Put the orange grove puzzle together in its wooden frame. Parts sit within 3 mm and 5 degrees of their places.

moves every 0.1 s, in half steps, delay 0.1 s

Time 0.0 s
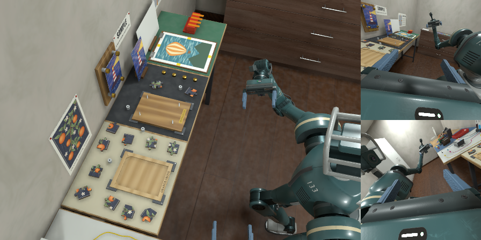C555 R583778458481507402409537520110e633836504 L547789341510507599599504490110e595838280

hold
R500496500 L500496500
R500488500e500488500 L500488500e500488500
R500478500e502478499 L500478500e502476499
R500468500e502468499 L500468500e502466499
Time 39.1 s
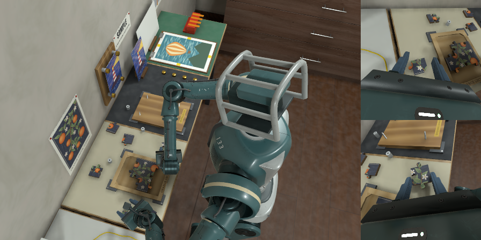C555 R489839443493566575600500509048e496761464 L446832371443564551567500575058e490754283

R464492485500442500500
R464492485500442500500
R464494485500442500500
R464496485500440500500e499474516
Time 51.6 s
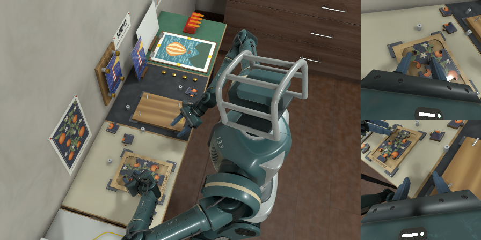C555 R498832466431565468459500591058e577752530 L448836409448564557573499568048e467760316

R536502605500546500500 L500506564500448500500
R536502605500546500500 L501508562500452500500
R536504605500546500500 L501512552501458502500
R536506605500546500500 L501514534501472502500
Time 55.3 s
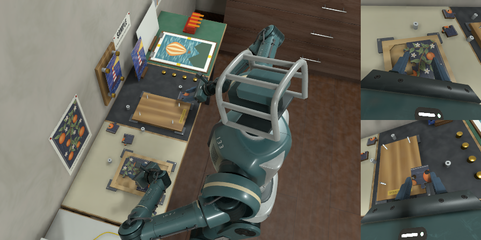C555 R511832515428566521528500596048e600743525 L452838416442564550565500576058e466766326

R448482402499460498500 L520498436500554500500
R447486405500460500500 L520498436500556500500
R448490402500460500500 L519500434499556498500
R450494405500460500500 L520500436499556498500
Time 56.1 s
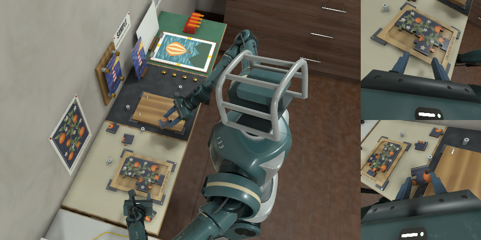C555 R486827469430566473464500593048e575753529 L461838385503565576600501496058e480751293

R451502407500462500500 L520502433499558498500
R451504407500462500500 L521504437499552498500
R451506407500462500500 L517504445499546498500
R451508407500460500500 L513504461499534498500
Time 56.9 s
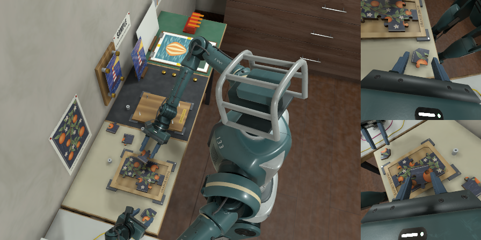C555 R464830428457566438418500557048e524749514 L467839366542566563583500444058e482752291

R454526414502466499500
R460532422500468500500
R469538434500472500500
R479536458500484500500
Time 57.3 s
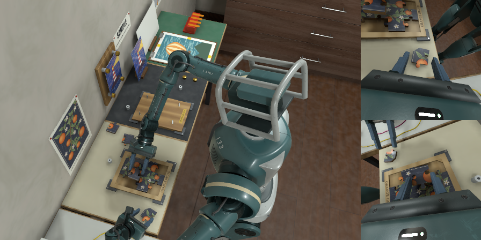C555 R454836410475566429406500534048e502742488 L467839366542566563583500444058e482752291

R489530478500492500500e492530476
R495516494e499522496
hold
R502500499
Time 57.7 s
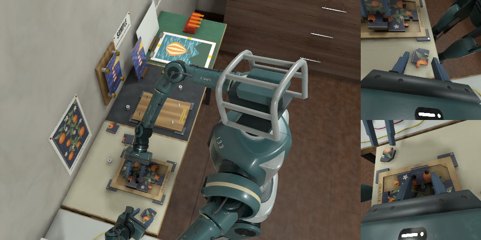C555 R452841406479566428404500528048e498747479 L467839366542566563583500444058e482752291

hold
hold
hold
R497502500
R496504501 L500502500
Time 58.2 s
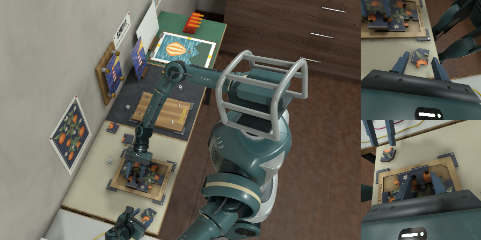C555 R452841405479566428404500528048e499747480 L467839366542566563583500444058e482752291

R497506500 L504512505
Re502508503 L507522510
R500504500 L505524506
R498506501 L501520502
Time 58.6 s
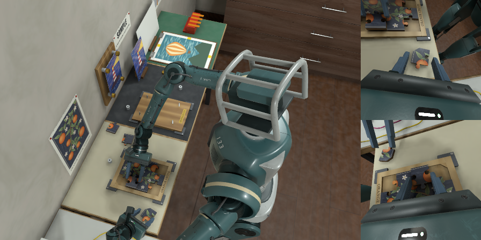C555 R451842405479566428404500528048e499748479 L468842367542566563583500444058e481754292

R500508500 L500512500
R500504500500500500510 L500506500500500500484
hold
hold
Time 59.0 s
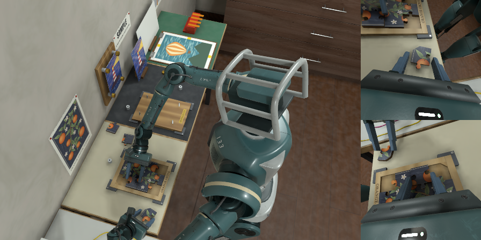C555 R451843405479566428404500528048e499750479 L468845367542566563583500444058e480755293

hold
hold
R500494500 L500494500500500500492
R498488504500502500500 L498486501500498500500
R489484523500516500500 L492476513500484500500
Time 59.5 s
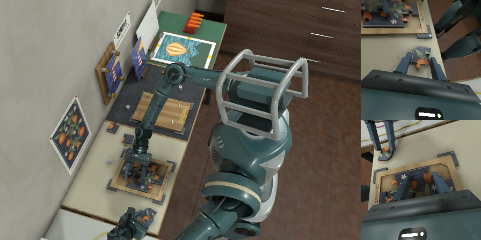C555 R451843405479566428404500528058e499749479 L468844367542566563583500444048e480755293

R482482546500532500500 L486470525500468500500
R475482563498546501500 L478472534500456500500
R471488571497554502500 L472480540501448502500
R467494577498556501500 L472488543501444502500
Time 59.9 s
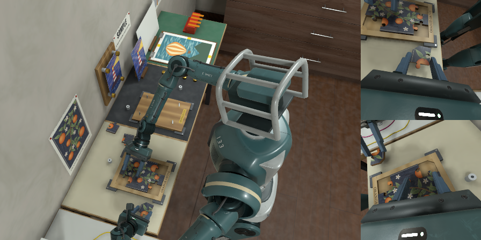C555 R448839414463566434413500549058e504749490 L465839372528566570593500463048e483752289

R467494579498556501500 L474490542500442500500
R467494579498556501500 L472492540500442500500
R466498582500556503500 L471494541501444502500
R465498581500556503500 L471496541501446502500
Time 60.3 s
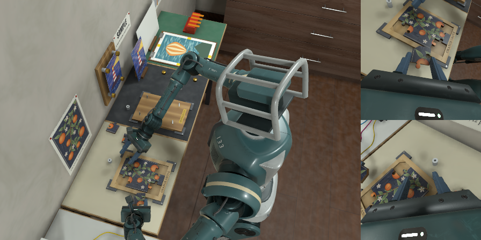C555 R440838432439565455442501581058e517762504 L459836381495566575600500507048e484750288

R466498582500558503500 L468496541501444502500e462498543
R468500581500558503500 L470498540501442502500e471524539
R469502580500558503500 L473502537500442500500e481548534
R469500580501558502500 L470502537500444500500e479552543
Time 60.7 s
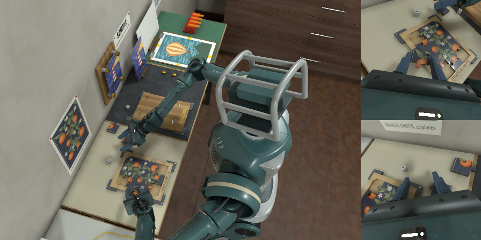C555 R433838450425564486482501598058e524773507 L453836390464565567588500547048e476751297

R470504577501556502500 L472504536498446501500
R471506571500552503500 L471504539498444501500
R477508564501546502500 L472506536501444502500
R484508546501532502500 L474508532501450502500
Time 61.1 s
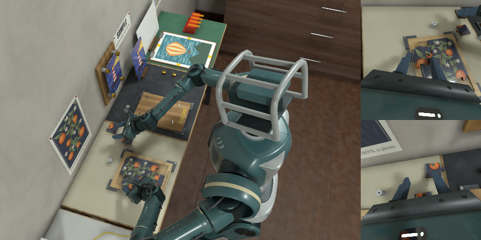C555 R426839467425563518524500597058e523778502 L447837399440566546561500580048e470762310

R489508528500520500500 L479512528500456500500
R495506514500510500500 L485514521498468501500
L491514512500482503500
L496508505500492500500
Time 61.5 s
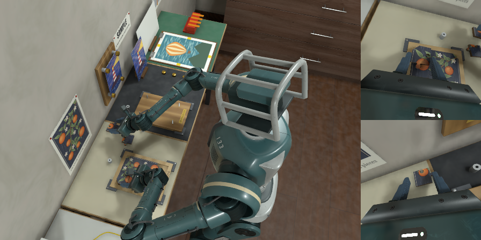C555 R424840474429563531540500591058e520780499 L442839404429566526534500594048e468770326

hold
hold
hold
L498504501
R500502500500498500500 L498506504500502500500
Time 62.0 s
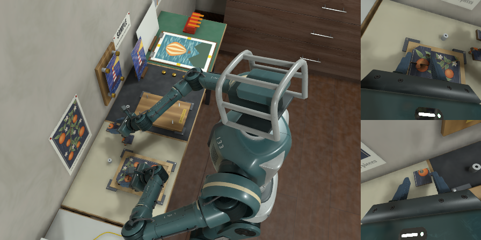C555 R424841474429563532541500591058e520780499 L442840405428566521528500596048e468772328

R497514502500494500500 L500508503
R495524506500490500500 L500508500
R498524504500492500500 L500506500
R500520503 L500506500
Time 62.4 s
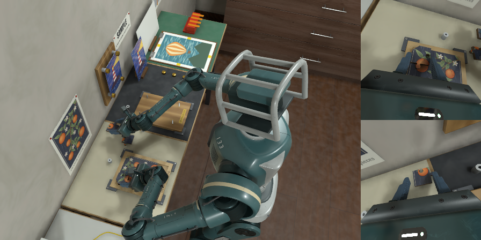C555 R423843475428563528537500593058e521781499 L441842406428566522529500596048e468772328

R499514498
R500508500500500500484 L502506499500500500510
L500504500
hold
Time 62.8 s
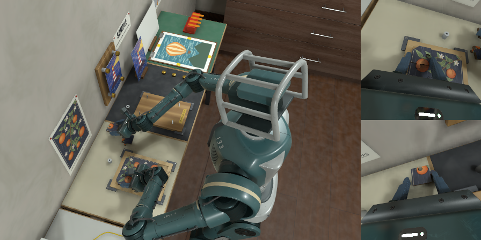C555 R423846475427563528536500593058e521782498 L441843406428566522529500596049e468773328

hold
L500500500
R499494498500500500492 L500496500
R502486496 L499490496
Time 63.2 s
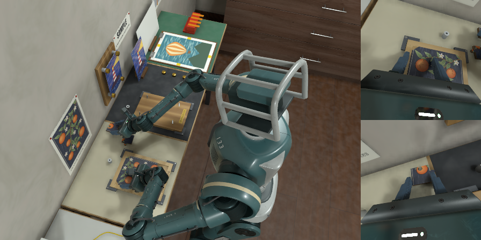C555 R423846475427563528536500593048e521782498 L442843406428566522529500596058e468773328

R519470481 L502480476500508500500
R539458462500498500500 L506474454500516500500
R558458437 L509476434500524500500
R572468422500498500500 L510480423501528502500
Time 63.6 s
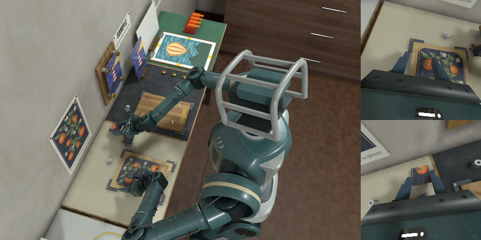C555 R429839469427563527535500594048e523780501 L442838399430566528537500593058e468769321

R576478414 L511484417501530502500
R575486413502498499500 L511486417500530500500
R574490408 L510486423500528500500
R571492408500498500500 L509488434501524502500
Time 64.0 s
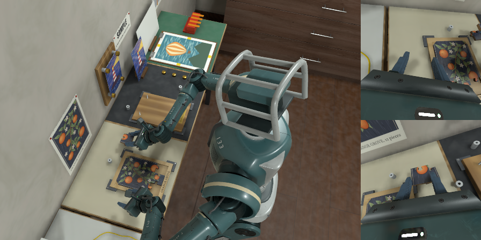C555 R444835452427563526533500594048e524783500 L444835383436565542555500584058e478759296

R570494403 L506488451500518500500
R568498403500498500500 L504488472500512500500
R564500401500498500500 L502492489
R561504400500498500500
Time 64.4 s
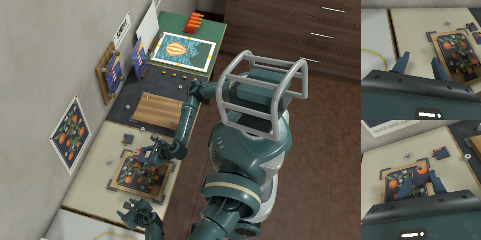C555 R461833428426563525532500595048e522790489 L446832371443564551567500575058e489753284

R558508397500496500500
R552514395
R542520405500498500500
R531526417499496498500
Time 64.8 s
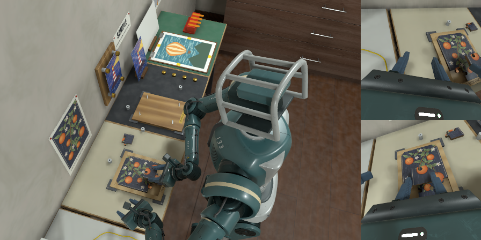C555 R474835405425562523530500595048e519798471 L446832371443564551567500575058e489753284

R520528443
R511526472
R504516489
R500506497
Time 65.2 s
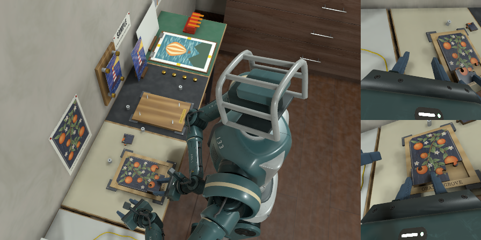C555 R478841395426563522528500596048e521802459 L446832371443564551567500575058e489753284

hold
hold
R498504501
R498506501
R500508500
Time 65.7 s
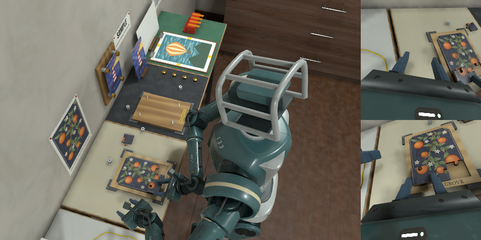C555 R478841395426563522528500596048e521802458 L446832371443564551567500575058e489753284

R500508500
R500506500
R500504500
R500504500
